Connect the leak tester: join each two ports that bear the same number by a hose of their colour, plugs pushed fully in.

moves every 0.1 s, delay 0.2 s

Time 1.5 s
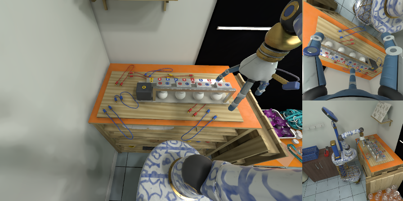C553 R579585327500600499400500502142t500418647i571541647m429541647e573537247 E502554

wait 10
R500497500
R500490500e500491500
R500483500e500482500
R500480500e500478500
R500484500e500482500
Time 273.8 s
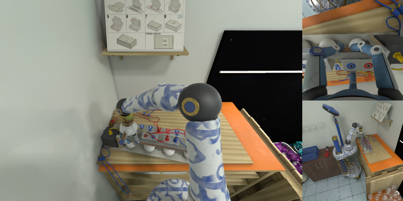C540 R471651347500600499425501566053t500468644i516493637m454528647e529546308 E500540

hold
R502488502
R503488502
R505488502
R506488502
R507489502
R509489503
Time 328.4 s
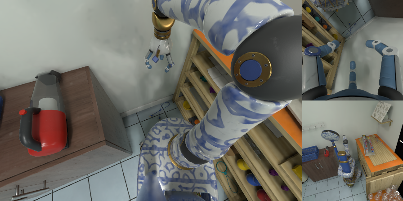C563 R510608356500600500429500571074t500455646i539522647m461523646e540528282 E503563

R500520500e500520499
R500520500e500520499
R500519500e500520499
R500519500e500520499
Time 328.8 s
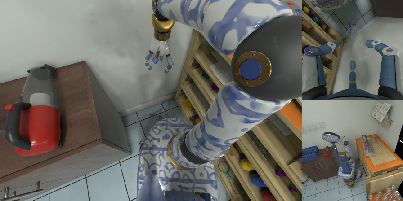C563 R510608356500600500429500571074t500455646i539522647m461523646e540528282 E503563

R500521500e500520500
R500520500e500520500
R501519500e500520499
R501520500e500521500
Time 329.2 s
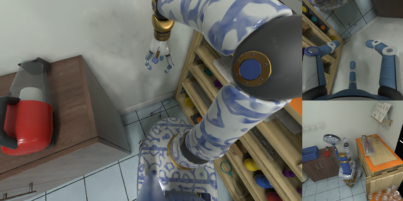C563 R510608356500600500429500571074t500455646i539522647m461523646e540528282 E503563

R500520500e500521500
R500520500e500521500
R500522500e500521500
R500521500e500521500
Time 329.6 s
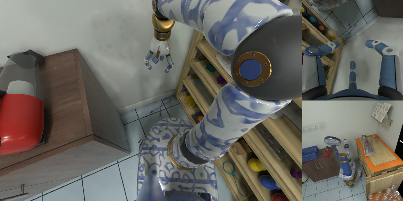C563 R510608356500600500429500571074t500455646i539522647m461523646e540528282 E503563

R500519500e500520500
R500520500e500520500
R500520500e500520500
R500519500e500520500
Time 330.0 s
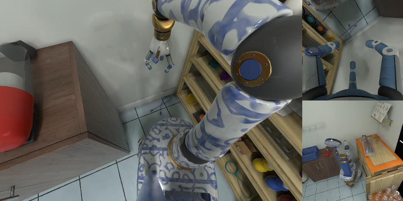C563 R510608356500600500429500571074t500455646i539522647m461523646e540528282 E503563

R500519500e500520500
R500520500e500520500
R500520500e500520500
R500520500e500520500
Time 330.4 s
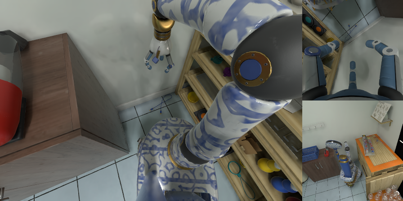C563 R510608356500600500429500571074t500455646i539522647m461523646e540528282 E503563

R500519500e500520500
R500517500e500520499
R500513500e499519498
R500509500e500513498
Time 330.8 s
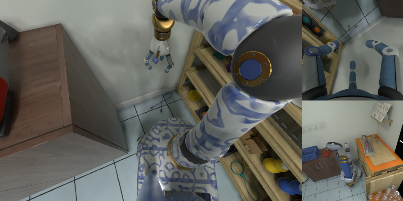C563 R510608356500600500429500571074t500455646i539522647m461523646e540528282 E503563

hold
hold
hold
hold
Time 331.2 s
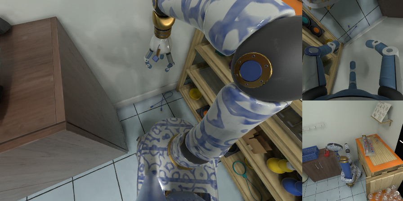C563 R510606356500600500429500571074t500455646i539522647m461523646e540528281 E503563

R504508500
R508517502501500499500
R514528504503501499500
R519537505504501499500
R522543506504501499500
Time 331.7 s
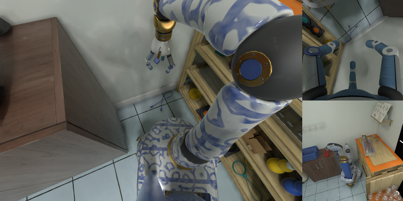C563 R512611357501600502429499571074t500455646i539522647m461523646e541528282 E503563

R522544506503501499500
R522544506504501499500
R521543506504501498500
R522544506504501498500
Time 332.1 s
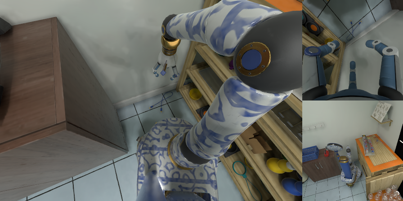C563 R522630359502600506430497572074t500455646i539522647m461523646e544529288 E503563

R522544506504501499500
R522543506504501499500
R522543506504501498500
R522544506505501498500
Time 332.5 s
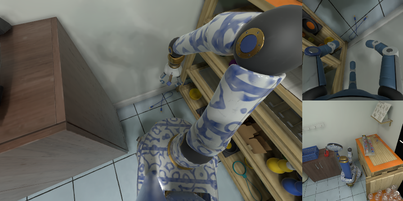C563 R531650362504599512431494572074t500455646i539522647m461523646e549534299 E503563

R522544506505501499500
R522544506504501499500
R522543506504501498500
R522544507504501498500
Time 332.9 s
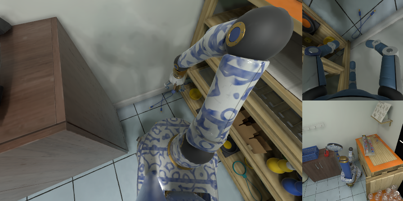C563 R541669365505598518432491573074t500455646i539522647m461523646e550541312 E503563

R522544507504501498500
R522544506504501498500
R522542507505501498500
R523542509505501498500
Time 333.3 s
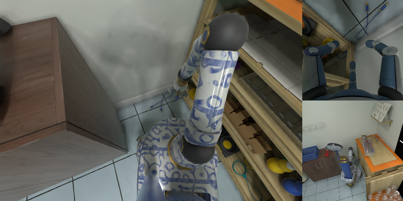C563 R550689368507597522433488573074t500455646i539522647m461523646e538554328 E503563

R522540508504501498500e471550529
R517530506504501498500e480540520
R511520505e488527512
R506510503
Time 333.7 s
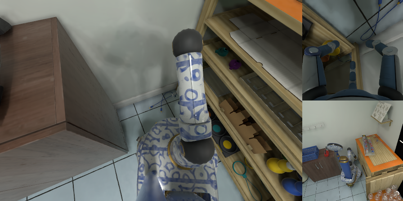C563 R559707370509596527434486574074t500455646i539522647m461523646e527572340 E503563

hold
hold
hold
hold
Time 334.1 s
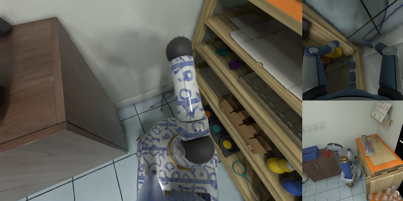C563 R561710372510595529434485573074t500455646i539522647m461523646e526576342 E503563

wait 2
R500502500
R500508500e499509500
R500514500e499515500
R500514500e500514499
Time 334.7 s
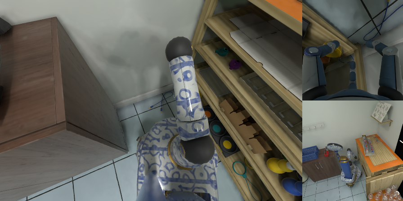C563 R561711372510595529434485574074t500455646i539522647m461523646e525577342 E503563

R500508500e501507499
hold
hold
hold
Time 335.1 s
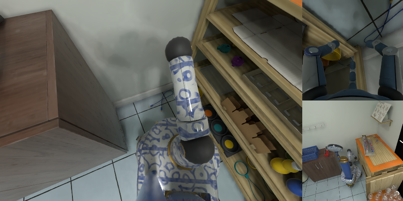C563 R561710372510595529434485574074t500455646i539522647m461523646e525576342 E503563

Rt500497501i502502501m497501501
Rt500487503i511507502m488506503
Rt500476503i522513502m477513503
Rt500472500i527515499m473515499
Rt500477497i521512497m480512497
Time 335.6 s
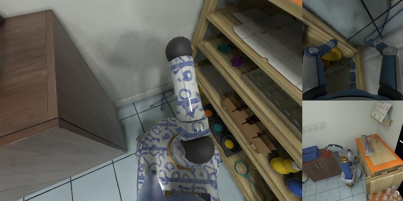C563 R561710372510595529434485574101t500441649i550529649m449529649e525576342 E503563

hold
hold
Ri501501500
hold
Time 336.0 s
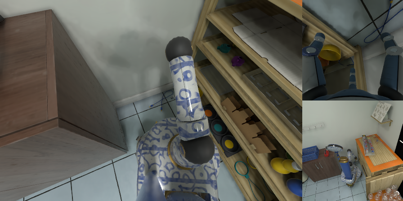C563 R561710372510595529434485574142t500419647i571541646m430541647e525576342 E503563

Rt500502500i498499500m501499500
R500502494498499499500t500510500i493496500m506497500
R501506487494497497500t500513500i490494500m510494500
R501509482491495496500t500511500i490494500m510494500
